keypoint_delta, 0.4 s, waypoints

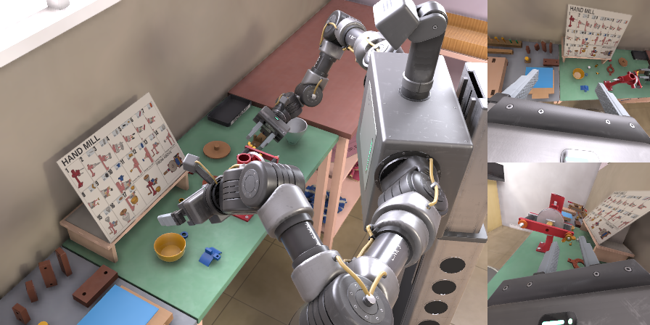R 41 1078 1355, -54 5 -84, -74 -50 45, 39. L -113 792 790, -55 66 51, 68 0 73, 110. Base. Camera 1908, 0 65 76, 100 0 0

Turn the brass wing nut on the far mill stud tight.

R484507482507487495507488495 L500500500 B500500500
